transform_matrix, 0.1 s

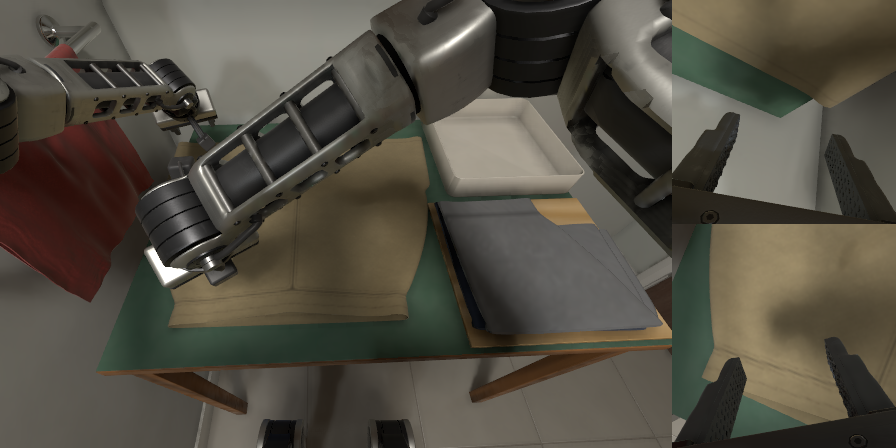R 343 178 893, 37 27 -89, 59 -81 0, 61. L 715 328 864, 59 27 -76, -42 91 0, 66. Base. Head 0 53. Camera 114 0 1274, 61 0 -79, 0 -100 0
right matrix: 0.719 0.588 0.371 0.343 0.522 -0.809 0.272 0.178 0.459 -0.002 -0.888 0.893; gripper: 0.061
left matrix: -0.693 -0.415 0.590 0.715 -0.318 0.910 0.267 0.328 -0.647 -0.002 -0.762 0.864; gripper: 0.066
base: 0.000 0.000 0.000
head: 0.000 0.918

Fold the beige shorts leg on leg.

right matrix: 0.703 0.607 0.371 0.335 0.534 -0.795 0.288 0.194 0.470 -0.005 -0.883 0.885
left matrix: -0.687 -0.445 0.574 0.712 -0.341 0.895 0.287 0.335 -0.642 0.002 -0.767 0.860
head: 0.002 0.916
